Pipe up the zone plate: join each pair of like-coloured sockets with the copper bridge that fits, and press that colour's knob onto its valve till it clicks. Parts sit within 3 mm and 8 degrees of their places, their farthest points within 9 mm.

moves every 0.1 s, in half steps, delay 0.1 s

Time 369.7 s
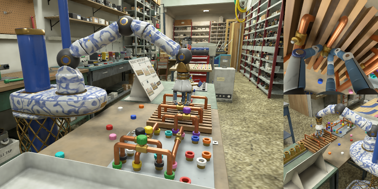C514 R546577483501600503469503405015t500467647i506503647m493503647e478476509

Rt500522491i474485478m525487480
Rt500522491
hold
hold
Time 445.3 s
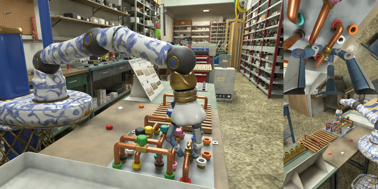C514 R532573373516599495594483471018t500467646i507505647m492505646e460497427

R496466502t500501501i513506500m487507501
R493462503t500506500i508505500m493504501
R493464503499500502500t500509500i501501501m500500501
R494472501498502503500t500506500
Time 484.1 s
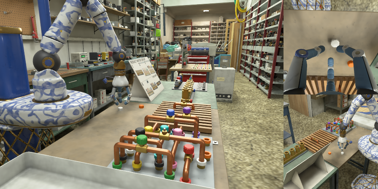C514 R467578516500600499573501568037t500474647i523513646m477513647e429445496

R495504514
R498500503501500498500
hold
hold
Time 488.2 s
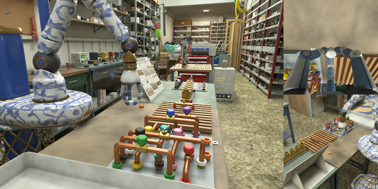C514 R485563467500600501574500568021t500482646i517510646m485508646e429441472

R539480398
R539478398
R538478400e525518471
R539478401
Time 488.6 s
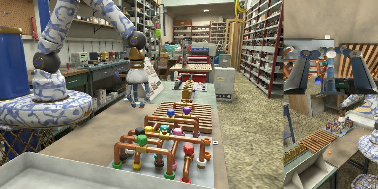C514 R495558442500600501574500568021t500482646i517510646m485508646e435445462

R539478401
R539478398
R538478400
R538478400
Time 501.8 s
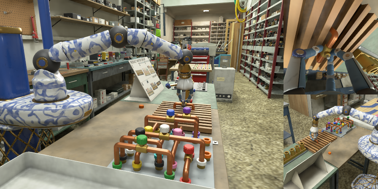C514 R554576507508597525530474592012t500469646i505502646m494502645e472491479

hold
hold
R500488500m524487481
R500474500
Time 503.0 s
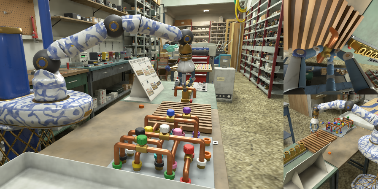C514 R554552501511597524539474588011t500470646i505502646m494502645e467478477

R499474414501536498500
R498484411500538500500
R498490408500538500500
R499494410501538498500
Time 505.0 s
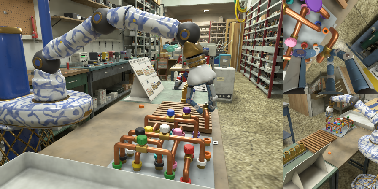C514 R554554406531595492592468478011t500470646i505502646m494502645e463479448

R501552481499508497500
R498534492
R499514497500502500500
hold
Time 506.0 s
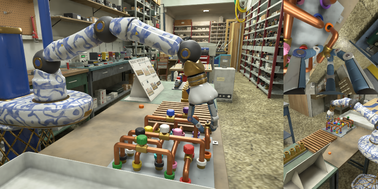C514 R554566401531594489590467471011t500470646i505502646m494502645e465485445

R501506498503496507500
R501514498502498508500
R501518498501498506500
R500516500
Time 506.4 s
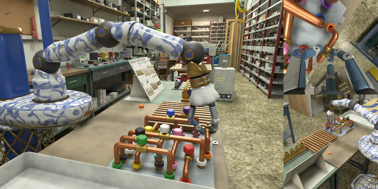C514 R554569400527596491592472473011t500470646i505502646m494502645e467491444

R500512500
R500508500
R500506500
hold
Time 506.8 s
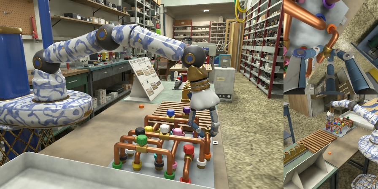C514 R554571400527596491592472473011t500470646i505502646m494502645e467492443

hold
hold
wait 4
R500502500
R500506500t500516494i481489485m519490486
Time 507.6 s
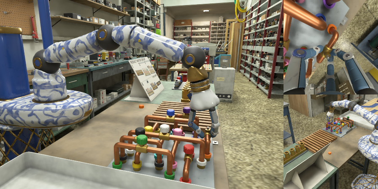C514 R554572400527596491592472473011t500470646i504502646m494502645e467493443

R500506500t500506498i493496496m507496496
R499506502t500499500i501500500m499500500
Rt500499500i501500500m499500500
R497502501t500499500i501501500m499500500
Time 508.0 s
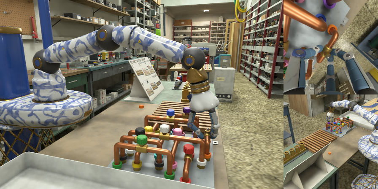C514 R554573400527596491592472473016t500468646i506503647m493503646e467493443

Rt500498500i501501499m499501499
R497498501t500494500i506503499m494503499
R497484501t500490500i518509499m482510499
R494466501499500502500t500502500i514507500m486508500
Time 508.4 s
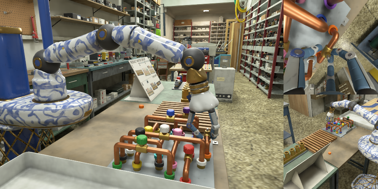C514 R554573400527596491592472473024t500464646i510506646m489506645e467492444

R493460503t500507500i509505501m493505501
R493466503501500503500t500508500i501501501m500500501
R494472501501500506500t500505500m502499501
R494480501501500506500t500504500
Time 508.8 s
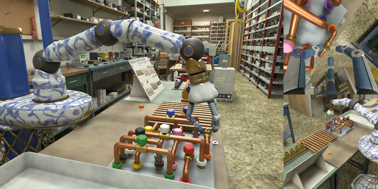C514 R552564401525596491593474473036t500469646i521512646m479512646e466488444

R494490501501500506500t500504500
R494494501500502507500t500501500i498499500m502499500
R494502501t500504500i496498500m504498500
R496506502499500504500i496498500m504498500
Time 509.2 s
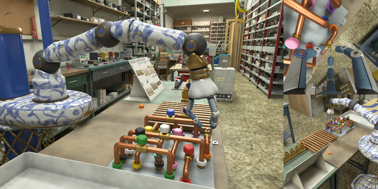C514 R551563401521597491594478473032t500472646i519511646m481511647e466490444

R497504501499500504500t500504500i496498500m504498500
R498504499t500504500i496498500m504498500
Rt500504500i496498500m504498500
Rt500504500i496498500m504498500
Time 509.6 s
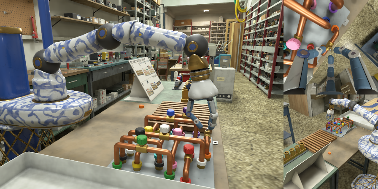C514 R551564401519598491594480472020t500478646i514508647m486508647e467492444

Rt500504500i496498500m504497500
Rt500504501i496497500m505497500
Rt500504501i496497500m505497500
Rt500505500i495497500m505497500
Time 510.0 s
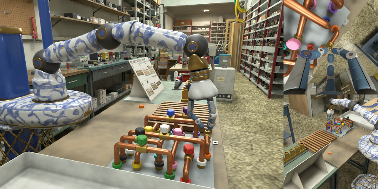C514 R551564401519598491594480472009t500483647i510505647m491505647e467492444

Rt500506500i495498500m505497500
Rt500506500i495498500
Rt500505500
Rt500506500
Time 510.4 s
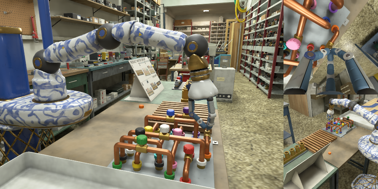C514 R551564401519598491594480473001t500489647i507504648m493503648e467492444

R500500500m504499498
R500506500t500505498i492496496m508496496
R500512500i493496496m507496496
R500520500
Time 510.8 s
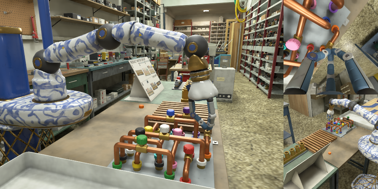C514 R551565401519598491594479473000t500493647i506503648m494503648e467492444

R500528500t500506497i489494494m512493494
R500540500t500506497i489493494
R499544497501500503500i488493494
R501538503t500507496i490492493m512493492
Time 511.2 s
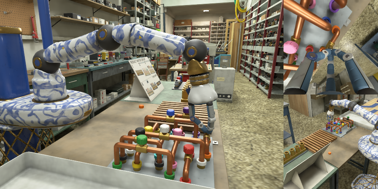C514 R550569401519598491594479472000t500493647i504505648m493503649e467493444

Rt500508496i488490493m516492491
Rt500508496i488489492m517491490
hold
R503520509i488489492
R499502509t500501498i496494495m510496493
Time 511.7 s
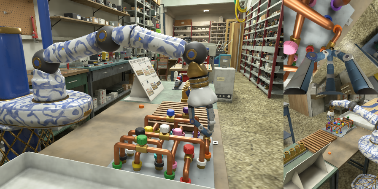C514 R550570400519598491594479473000t500494646i502506647m492503649e467494443

R494480513t500488501i510502499m496504497
R491460520500498500500t500481501i519507500m486510498e495456525
R485448529t500482501i519507501m485510499e492444533
R478444546499498502500t500490500e483428542
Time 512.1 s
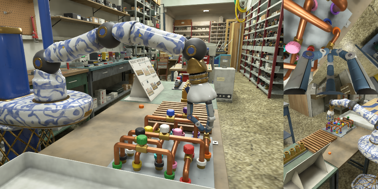C514 R550565403519598491594480473012t500483646i510508646m489506646e467489446

R470444564498498503500
R464452584498496503500i502501500
R460468594498494503500m499501500
R457484597497494505500
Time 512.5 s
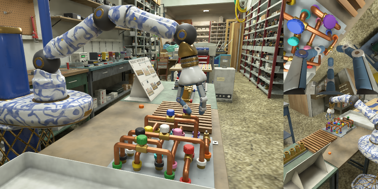C514 R544554416518598490595480475037t500473646i523513647m477513646e461472457

R455496600497496505500
R456506603499496504500
R456514603499494504500
R457520601497494505500
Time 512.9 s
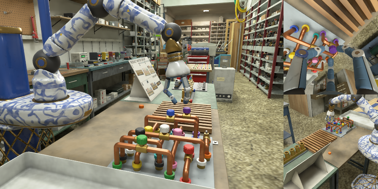C514 R535552437517598488596481479037t500473646i523513647m477513646e453459471

R457522601497496505500
R457522601498496506500
R458522600499496504500
R458522600498494503500
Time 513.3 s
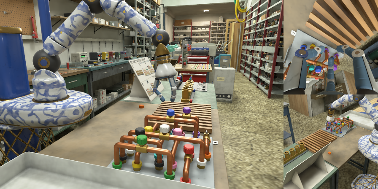C514 R524557461514598487597484484037t500473646i523513647m477513646e445453485

R455522600498494503500
R455522600498494503500
R458522600498496503500
R458524600498496503500
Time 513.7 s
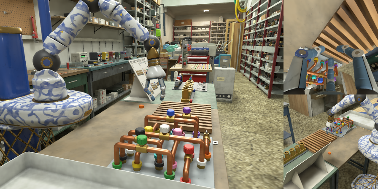C514 R516562480513598485598485488037t500473646i523513647m477513646e441451493

R458526600498496503500e477510557
R456526599498494503500e479512558
R456526599498494503500e480514554
R456528599496494502500e484516552
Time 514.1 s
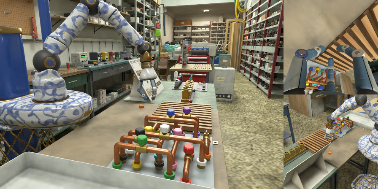C514 R506568504512598483599487492037t500473646i523513647m477513646e435454508

R457530597496496502500e484522552
R463530589498496503500e486524549
R469528573
R478522550499498502500
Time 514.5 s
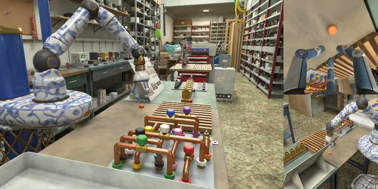C514 R497574524510598481599489496037t500473646i523513647m477513646e432458518

R487514530499498502500
R494506515
hold
hold
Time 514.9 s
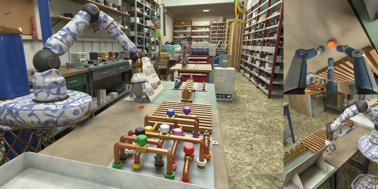C514 R495577530510597480599489497037t500473646i523513647m477513646e432460521

hold
hold
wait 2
R501510498
R504522498
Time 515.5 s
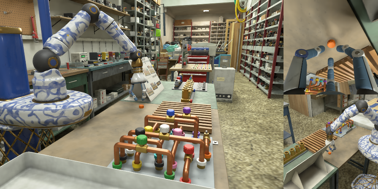C514 R495577530510598480599489497037t500473646i523513647m477513646e432460520

R506536499
R503542499
R500536500
R500522500501500498500t500502500i497498500m502499500
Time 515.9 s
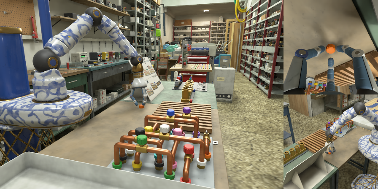C514 R495585530510597480599489497037t500473646i523513647m477513646e435465523

R500512500t500505500i495497500m504498500
Ri495497500m504498500
Rt500504500i495497500m504498500
Rt500504500i495497500m504498500
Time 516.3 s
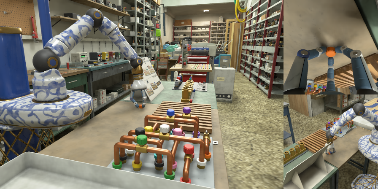C514 R495587530510598480599489497028t500478646i518511647m480511647e435466523

R501502498t500504500i495497500m504498500
Rt500502499i497498498m503498498
Rt500507497i490494495m510494495
Rt500512494i483490490m517490491
Rt500514494i481489489m519489490
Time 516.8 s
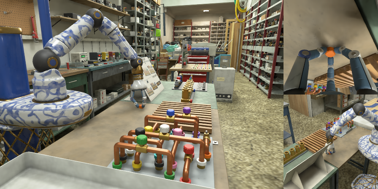C514 R495587530510598481599489497023t500480646i516509647m482510646e436466523

Rt500514494i482490489m518490490
hold
Ri483490490
R500500500
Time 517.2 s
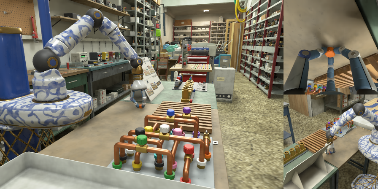C514 R495587530510598481599489497021t500481646i514509646m483510646e436466523

R500490500
R499476497
R501460496t500509496i489493494m512493494
R502448490500498500500
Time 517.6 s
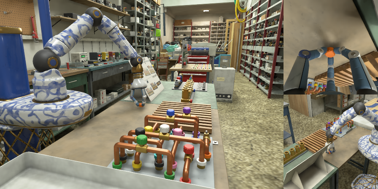C514 R495582529510598481599489497021t500480646i514508646m483510646e434463522

R511436474500496500500
R519430455500496500500
R527434436500494500500
R533444423499490502500
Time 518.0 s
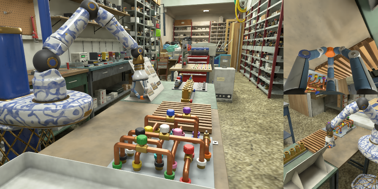C514 R499568521511598481599488500022t500480646i515508646m483510646e432454513

R539456412499490502500
R542466405498490499500
R544474401498488499500m512492494
R544480401500488500500
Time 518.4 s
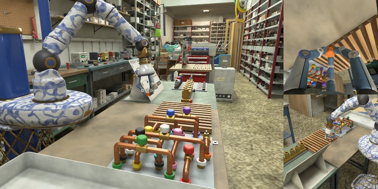C514 R508561501513598482599489509022t500480646i515508646m483510646e435450502

R544484401500488500500
R544486401498488499500
R544486401498488499500
R544486401498490499500
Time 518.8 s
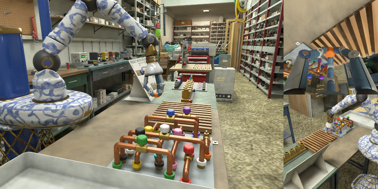C514 R517557480514598483598489518022t500480646i515508646m483509646e440450491

R545486400500490500500
R545484400500488500500
R544486401498488499500
R544486401498488499500
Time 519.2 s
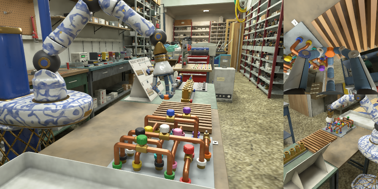C514 R526555461515598485596489525022t500480646i515508646m483509646e445452483

R544484401498488499500
R545484400498488499500t500511495m513492493
R544488401499488497500t500510495i489493494m512493494
R544490401499490497500
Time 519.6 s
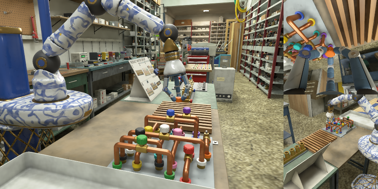C514 R536552437517598486593489534022t500480646i515508646m483509646e453459468

R543494399498490499500t500512495i487492493m514491493
R543502399498488499500t500513494i486491491m515490491
R544516401500488500500t500515493i484490490m517489490
R542528408498490499500
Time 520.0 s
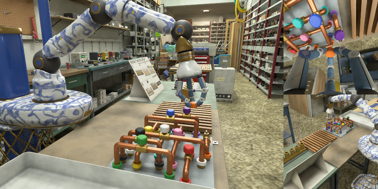C514 R546552415517598487590489542021t500480646i514508646m483509646e461472454

R535538425499492497500i485490491
R527544443499492497500
R517538465
R510528482
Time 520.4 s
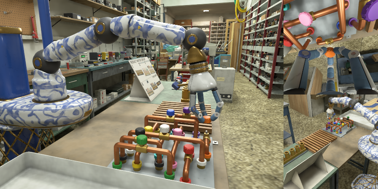C514 R551560403518598488588489547021t500480646i514508646m483509646e465486445

R505512493t500512494i488492493m514491492
R501504498t500510496i490493495m512493494
hold
hold
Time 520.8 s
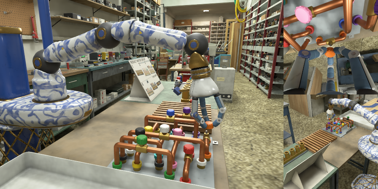C514 R552563402519597488588489547022t500480646i515508646m483509646e466491443

Rm511493494
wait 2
R499504502497500498500
R497510505495500497500
R495514507495500497500
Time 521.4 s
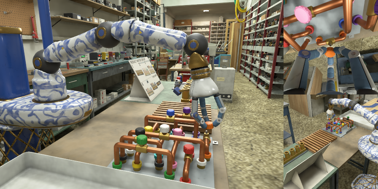C514 R552563402520597487588488547022t500480646i515508646m483509646e466489444

R497518505
R499516502498500499500
R500514500
R500512500
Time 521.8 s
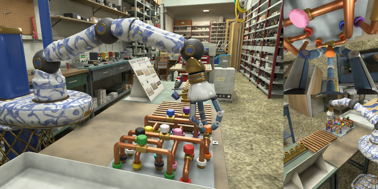C514 R551567403521597485587488547022t500480646i515508646m483509646e466486446

R502512501t500512494i488493493m513491493
R502512501t500514494i487491493m515490492
Rt500515493i485490492m517489491
Ri486490492
